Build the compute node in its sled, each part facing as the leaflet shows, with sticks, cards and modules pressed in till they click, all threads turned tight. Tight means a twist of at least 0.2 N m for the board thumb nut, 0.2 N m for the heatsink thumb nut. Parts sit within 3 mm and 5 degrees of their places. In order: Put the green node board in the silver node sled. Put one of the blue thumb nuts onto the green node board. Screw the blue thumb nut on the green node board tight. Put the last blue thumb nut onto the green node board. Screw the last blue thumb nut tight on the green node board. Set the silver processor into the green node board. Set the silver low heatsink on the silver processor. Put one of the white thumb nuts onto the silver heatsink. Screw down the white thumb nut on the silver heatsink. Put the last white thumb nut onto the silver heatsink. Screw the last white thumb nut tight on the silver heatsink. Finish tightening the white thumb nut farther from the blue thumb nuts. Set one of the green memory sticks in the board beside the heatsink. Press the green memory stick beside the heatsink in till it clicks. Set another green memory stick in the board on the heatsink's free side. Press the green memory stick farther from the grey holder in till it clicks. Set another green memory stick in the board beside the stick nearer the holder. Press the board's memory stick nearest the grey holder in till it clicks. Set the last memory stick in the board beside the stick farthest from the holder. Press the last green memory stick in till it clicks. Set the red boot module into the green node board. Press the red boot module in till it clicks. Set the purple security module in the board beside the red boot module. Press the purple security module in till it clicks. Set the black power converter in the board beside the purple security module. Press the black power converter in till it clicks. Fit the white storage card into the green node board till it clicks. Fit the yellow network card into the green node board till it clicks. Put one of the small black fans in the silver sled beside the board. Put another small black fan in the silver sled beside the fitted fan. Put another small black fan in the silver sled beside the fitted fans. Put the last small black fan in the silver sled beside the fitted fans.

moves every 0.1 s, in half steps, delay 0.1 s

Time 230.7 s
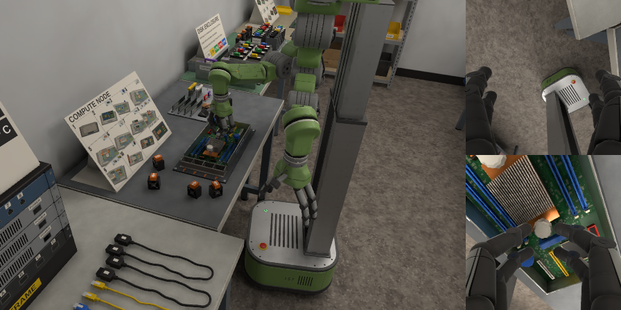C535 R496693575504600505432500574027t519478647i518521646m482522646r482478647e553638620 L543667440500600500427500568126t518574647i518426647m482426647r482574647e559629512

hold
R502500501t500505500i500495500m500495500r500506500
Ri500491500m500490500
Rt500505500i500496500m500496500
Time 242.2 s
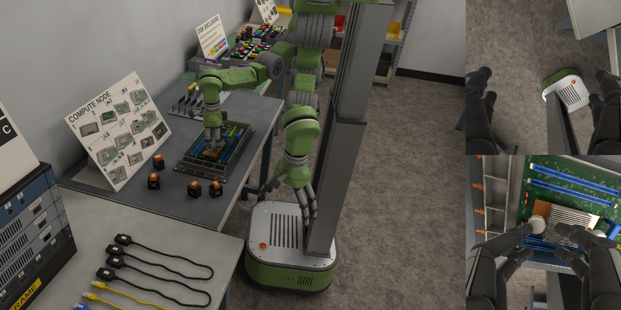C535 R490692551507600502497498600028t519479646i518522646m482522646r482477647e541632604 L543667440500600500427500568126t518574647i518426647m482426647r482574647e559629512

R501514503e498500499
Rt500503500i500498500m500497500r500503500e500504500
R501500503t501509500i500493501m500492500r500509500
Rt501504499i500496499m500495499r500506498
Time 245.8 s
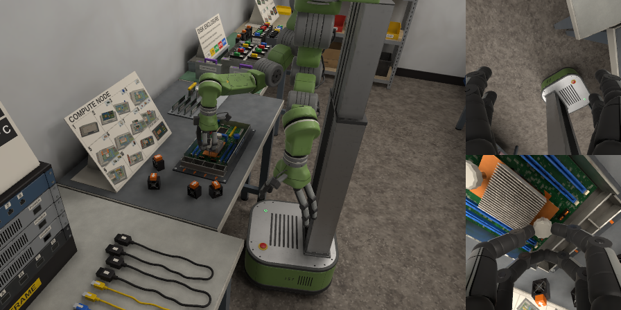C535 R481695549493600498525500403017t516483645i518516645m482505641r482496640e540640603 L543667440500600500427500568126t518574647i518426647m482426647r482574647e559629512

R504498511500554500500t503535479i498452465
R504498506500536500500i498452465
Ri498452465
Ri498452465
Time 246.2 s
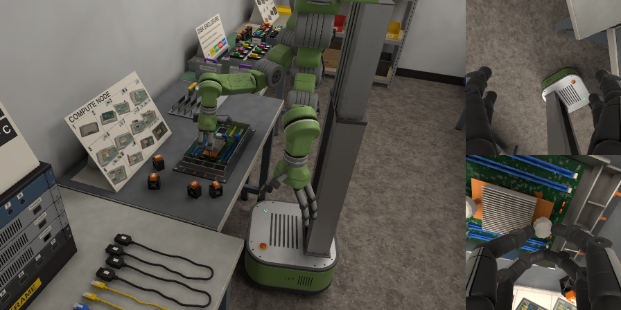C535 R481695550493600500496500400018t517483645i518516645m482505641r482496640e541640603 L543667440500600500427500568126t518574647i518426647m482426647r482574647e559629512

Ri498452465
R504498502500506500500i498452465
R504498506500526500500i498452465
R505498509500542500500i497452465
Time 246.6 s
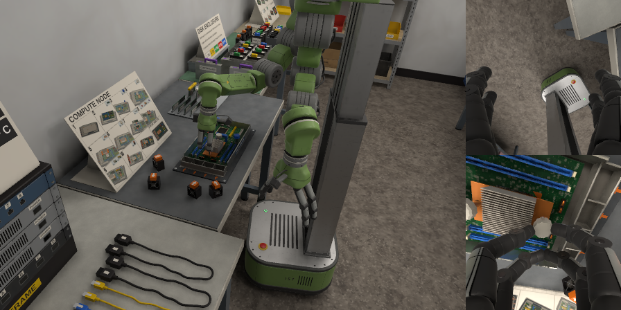C535 R481695550493600501492500400018t517483645i518517645m482505641r482496640e540640603 L543667440500600500427500568126t518574647i518426647m482426647r482574647e559629512

R504498506500532500500i497452465
Ri497452465
R504498502498506499500i497452465
Ri497452465
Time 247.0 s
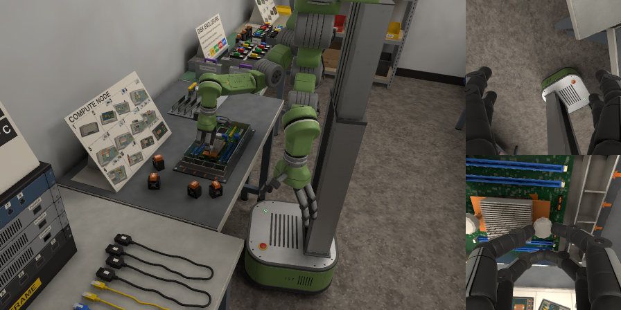C535 R481695551493600502475500403018t517483645i518517645m482505641r482496640e540640603 L543667440500600500427500568126t518574647i518426647m482426647r482574647e559629512

Ri497452465
R504498502500504500500i497452465
R505498504500520500500i497452465
R506498507500536500500i497452465
R506498507500542500500i497452465
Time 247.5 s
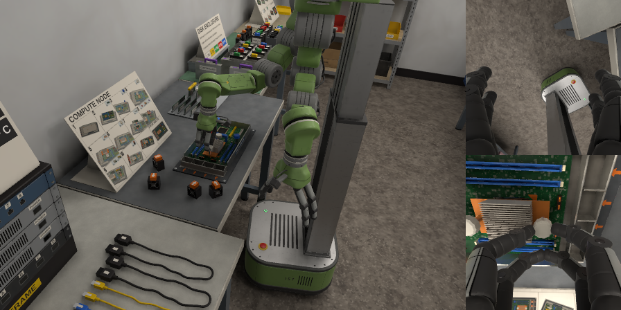C535 R481695551494600503470501405018t517483645i518517645m482505641r482496640e540640603 L543667440500600500427500568126t518574647i518426647m482426647r482574647e559629512

R506498507500542500500i496452465
R504498506499528502500i496452465
Ri496452465
R504498502500504500500i496452465
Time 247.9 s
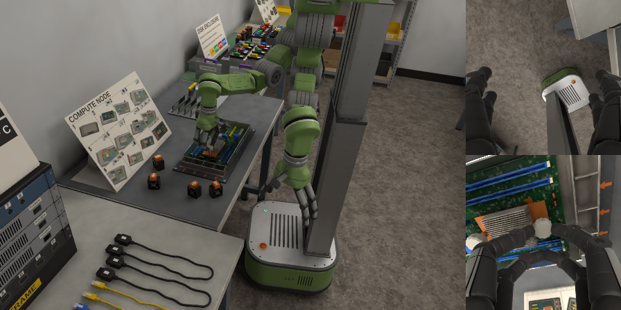C535 R481695552494600504447500415018t517483645i518517645m482505641r482496640e540640603 L543667440500600500427500568126t518574647i518426647m482426647r482574647e559629512

Ri496452465
Rt502528485i498461476m500472481r500527482
Rt501510496i498485494m500489495r500510495
Rt500499500i500500501m500500501r500500501
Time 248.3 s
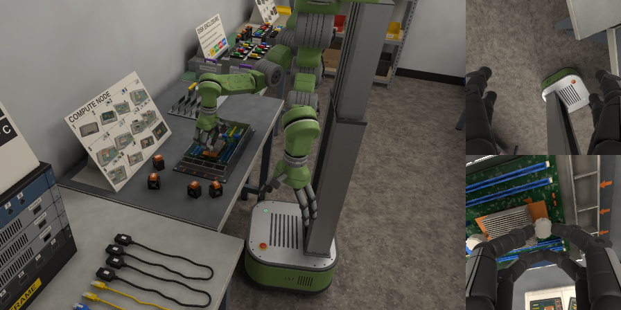C535 R481695552495600504447501415018t517483645i518517645m482505641r482496640e540640603 L543667440500600500427500568126t518574647i518426647m482426647r482574647e559629512

Rt500499500i500501500m500501500r500499500
Rt500498500i500501500m500501499r500499499
Rt500498500i500501500m500501499r500499499
R501498503t500497500i500502500m500502500r500498500
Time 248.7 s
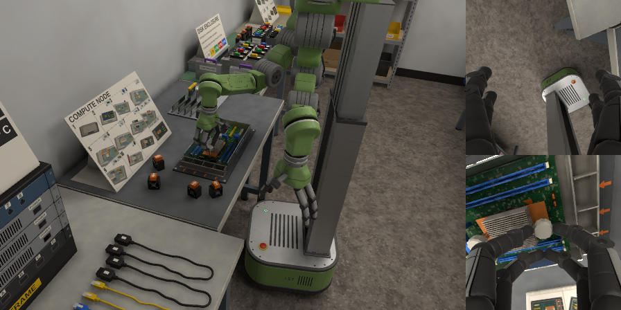C535 R482694552495600504446501416024t516480645i518520646m482508642r482493641e540640603 L543667440500600500427500568126t518574647i518426647m482426647r482574647e559629512

hold
Ri500502499m500501500r500499500
Rt500501500i500500499
Rm500501500r500499500
Rt501500500i500501501m500508503r500491503
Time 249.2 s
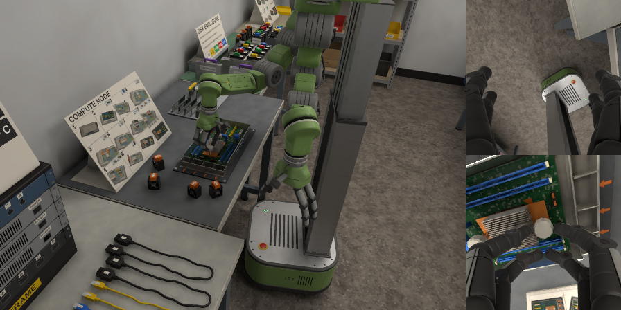C535 R482694552495600504445501416028t516478646i518521645m482509642r482492641e540640603 L543667440500600500427500568126t518574647i518426647m482426647r482574647e559629512

Rt502499501m500511504r500488504
Rt502498501i500502501m500511504r500488504
Rm500508502r500492503
R501496503m500504501
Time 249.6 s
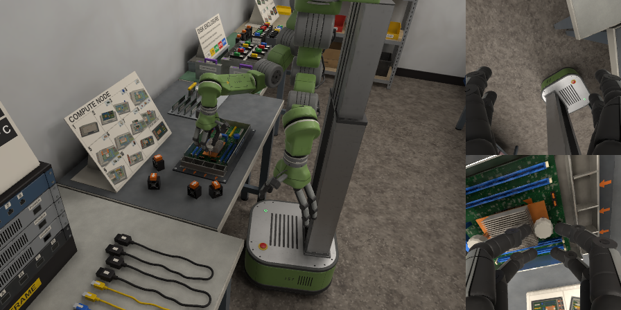C535 R482694552494600504445501416029t518478646i518522646m482518645r482482645e540640603 L543667440500600500427500568126t518574647i518426647m482426647r482574647e559629512

R501482507500498500500
R499468517500492500500t500502501i500498501m500498501r500501501
R494468550501474498500t500504500i500495500m500496500r500504500
R490476585502456496500t500505500i500496500m500496500
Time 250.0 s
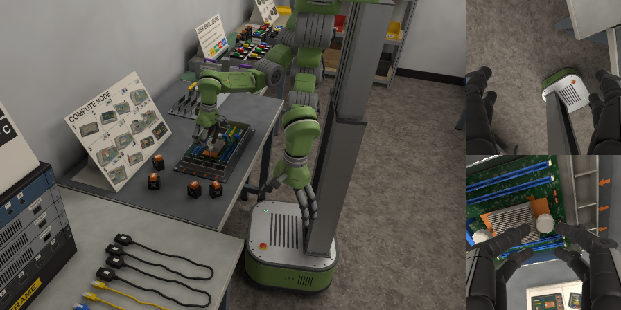C535 R481691554494600504448501415030t518477647i518523646m482522646r482478646e540640604 L543667440500600500427500568126t518574647i518426647m482426647r482574647e559629512

R485486605502446496500t500506500i500495500m500495500r500505500
R482494612502442496500t500505500i500495500m500495500r500505500
R483500615502440496500t500504500
R484500613502440496500t500505498i500493498m500493498r500507498
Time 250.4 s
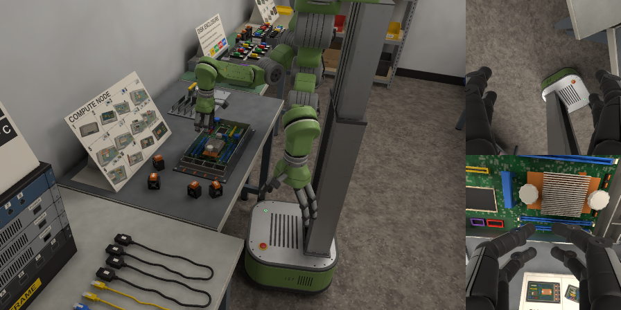C535 R477687577495600502488502401016t518485647i518517647m482516646r482484647e543643618 L543667441500600500427500568126t518574647i518426647m482426647r482574647e559629512

R482500612503438497500t500513494i500482492m500482492r500518492
R482500612503440497500t500499500i500499500m500500501r500500501
R484500613502440496500t500496502i500504502r500496502
R484500613502440496500m500507503r500493503
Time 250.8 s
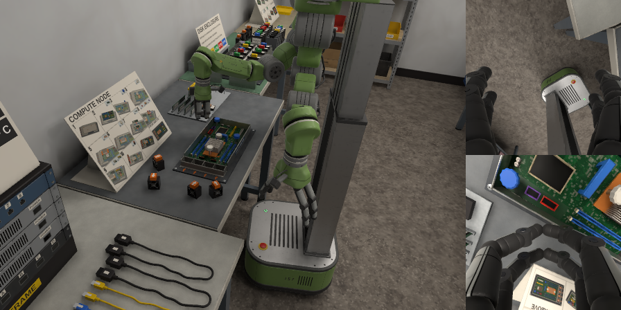C535 R474688598497600501528502404000t518492644i518506643m482507643r482493643e545643626 L543667440500600500427500568126t518574647i518426647m482426647r482574647e559629512

R482500612503440497500
R482498612501440498500
R484500613501440498500
R483502610501440498500
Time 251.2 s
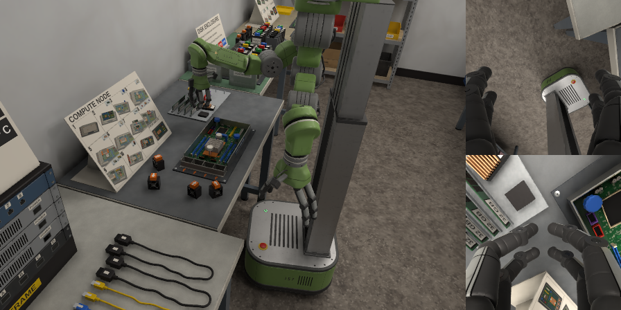C535 R469688626499600500571501430012t518486647i518514646m482514646r482487646e544641636 L543667440500600500427500568126t518574647i518426647m482426647r482574647e559629512

R485510605501444498500
R486520592500452500500
R492532560502468501500
R498534525502486501500
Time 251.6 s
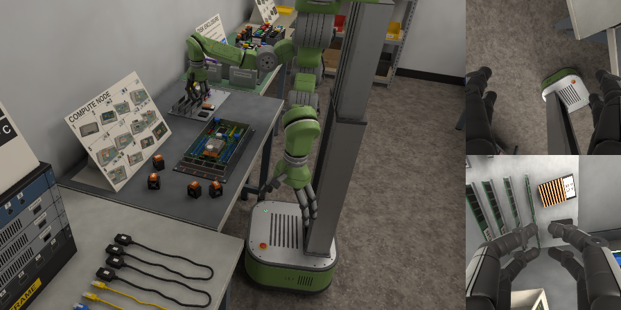C535 R465691647500600499592499462012t518486647i518514646m482514646r482486646e541639642 L543667440500600500427500568126t518574647i518426647m482426647r482574647e559629511

R501522507
hold
hold
hold
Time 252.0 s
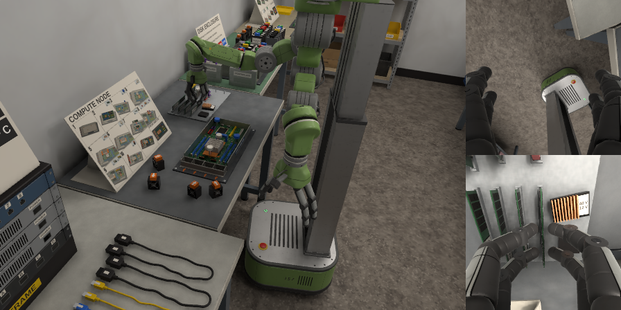C535 R465695648500600500594500465012t518486647i518514646m482514646r482486646e541640642 L543667440500600500427500568126t518574647i518426647m482426647r482574647e559629511

R500510500500498500500
R500522500
R500526500
R502524501
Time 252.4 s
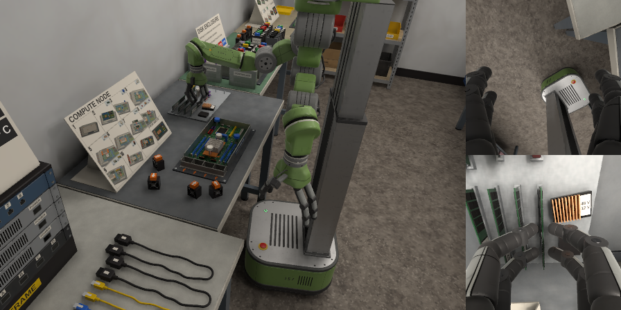C535 R465698648501600500594500466012t518486647i518514646m482514646r482486646e541641642 L543667440500600500427500568126t518574647i518426647m482426647r482574647e559629511

R502514501
Re504490500
hold
R504500502
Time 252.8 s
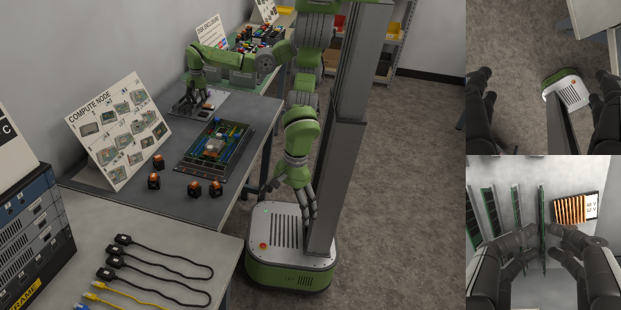C535 R465701648500600500594500466012t518486647i518514646m482514646r482486646e541642642 L543667440500600500427500568126t518574647i518426647m482426647r482574647e559629511

hold
Rt500505500i500496500m500496500r500504500
hold
Rt500505500i500496500m500496500r500504500
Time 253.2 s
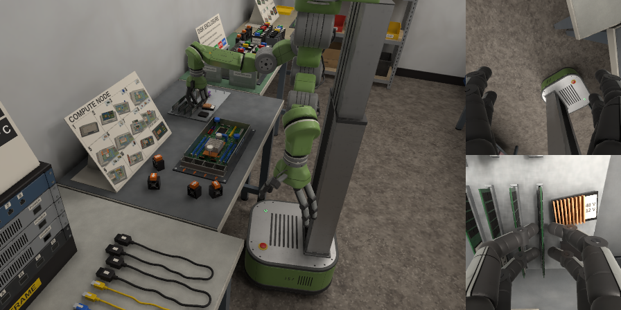C535 R465701648500600500594500466008t518488647i518512646m482512646r482488646e542641642 L543667440500600500427500568126t518574647i518426647m482426647r482574647e559629511

Rt500505500i500495500m500495500r500505500
Rt500505500
Rt500500499i500495500m500495500r500505500
Rt500503498i500497498m500496498r500503498
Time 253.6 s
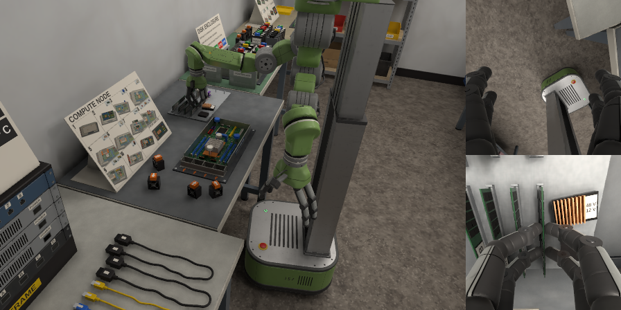C535 R465701648500600500594500466001t518492648i518509647m482509647r482492647e542641642 L543667440500600500427500568126t518574647i518426647m482426647r482574647e559629511

Rt500507497i500492496m500492496r500508496
Rt500511495i500488493m500488493r500513493
Ri500488494m500488494
hold
Rt500509496
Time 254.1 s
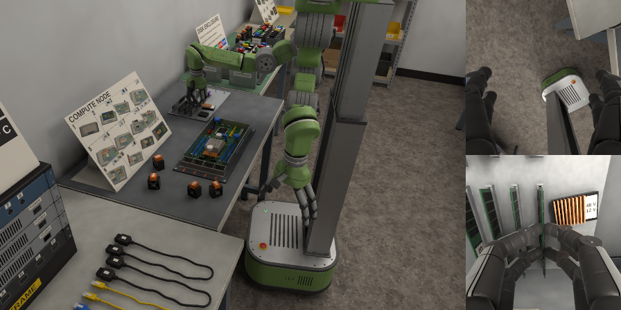C535 R465701648500600500594500466000t518493646i518507646m482507646r482493646e542641642 L543667440500600500427500568126t518574647i518426647m482426647r482574647e559629511

R502492501
R502484501
R502478501
R502476501
R503480503
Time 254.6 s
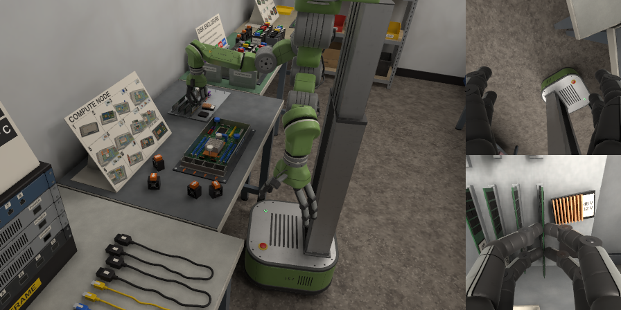C535 R465698648500600500594500466000t518493646i518507646m482507646r482493646e541640642 L543667440500600500427500568126t518574647i518426647m482426647r482574647e559629511

hold
R502498501
hold
hold
